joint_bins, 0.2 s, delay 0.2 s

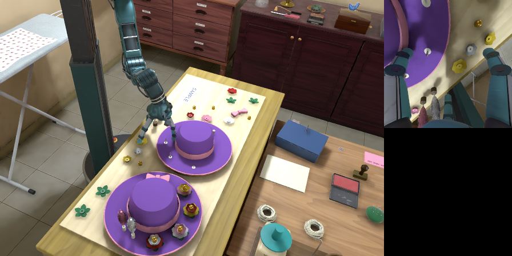R joints 77 34 86 23 -101 123, 204 -484 73, -21 -6 -98, -95 24 19, 148, tips 0 -84 153, 73 42 153, -73 42 153. Torso joints 717. Base. Camera 211 -1465 1001, 11 73 -68, 99 -10 5

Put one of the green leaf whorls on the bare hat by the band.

128 130 132 129 123 130 255 128 128 128 128 128 128 128 128 128 128 128 128 128
